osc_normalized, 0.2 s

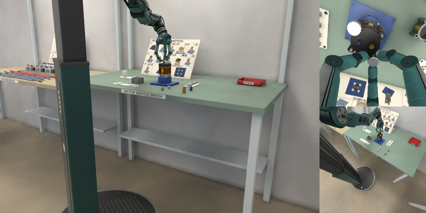R 492 330 1002, 0 0 -100, -36 93 0, 22, tips 0 -19 152, 16 10 152, -17 10 152. Base. Camera -300 -1185 1166, 43 86 -26, 89 -45 0

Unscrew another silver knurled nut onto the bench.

[0.000, 0.000, 0.000, -0.002, 0.000, 0.024, 0.77, 0.000, 0.000, 0.000, -0.002, -0.001, -0.006, 0.000, 0.000, 0.000, 0.000, 0.000, 0.000]
